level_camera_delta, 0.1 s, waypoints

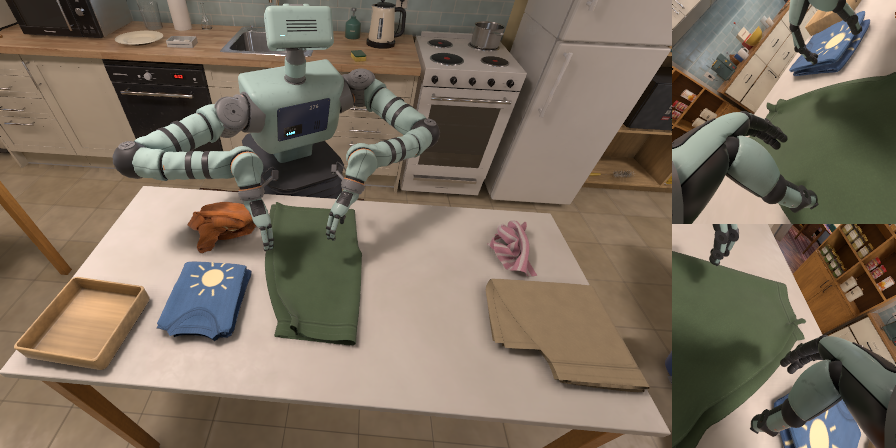R -178 687 656, -6 100 6, 40 8 -91, 64, tips 13 1 105, 17 78 106, 4 77 105. L 18 691 695, -6 100 -7, 42 9 90, 64, tips 13 -1 105, 18 -78 105, 4 -78 105. Base. Camera 1610, 2 70 72, 100 -2 0

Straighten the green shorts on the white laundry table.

R505510515497523498501t500500500i500500500m500500500 L525510495503484498499t500500500i500500500m500501500 B500500500
